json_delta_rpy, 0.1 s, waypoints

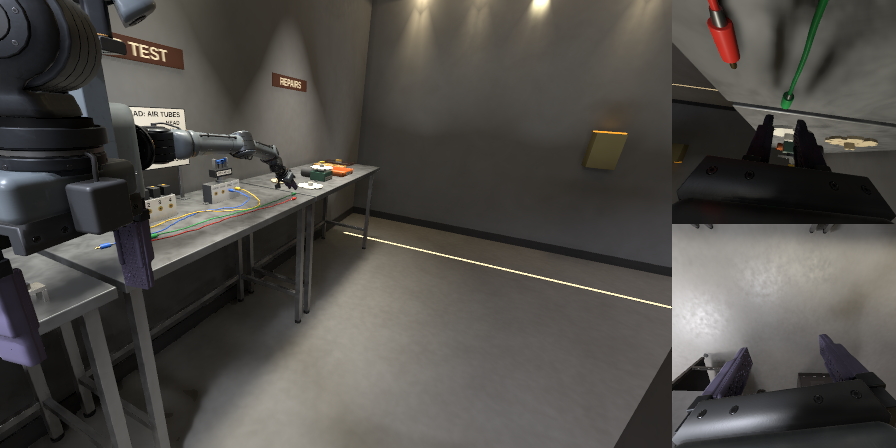R 531 -408 297, 0 0 -100, 0 100 0, 94. L 216 1036 54, 22 69 -70, -95 30 0, 30. Base. Camera 776 -585 470, -17 92 -35, 98 20 7

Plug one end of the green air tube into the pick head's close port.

{"right": {"position": {"x": 0.6, "y": 0.0, "z": -0.2}}, "left": {"position": {"x": 0.2, "y": -0.1, "z": -12.0}, "rotation": {"roll": 0.1, "pitch": -0.1, "yaw": 0.3}}, "base": {"forward": -0.1, "left": 0.0, "turn_left": 0.0}}
